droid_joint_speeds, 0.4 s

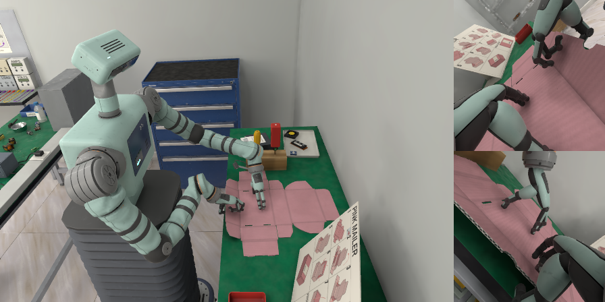R joints 23 2 -63 94 9 -100 98, 353 76 840, 13 1 -99, 99 6 13, 31, tips 13 9 91, 13 70 91, 5 36 63. L joints 27 33 -30 85 90 -75 -29, 454 154 843, 2 -2 -100, -28 96 -2, 81, tips 13 9 102, 18 -89 104, 3 -90 105. Torso joints 337. Base. Camera 444 -852 1745, -9 83 -55, 100 6 -6

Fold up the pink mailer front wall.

[0.13, -0.06, 0.20, 0.00, 0.14, -0.07, -0.15, 0.61, 0.000, 0.000, 0.000, 0.000, 0.000, 0.000, 0.000, 0.000, 0.000, 0.00, 0.00, 0.00, 0.00, 0.00, 0.00, 0.00, 0.12, 0.000, 0.000, 0.000, 0.000, 0.000, 0.000, 0.000, 0.000, 0.002, 0.000, 0.000, 0.000, 0.000]
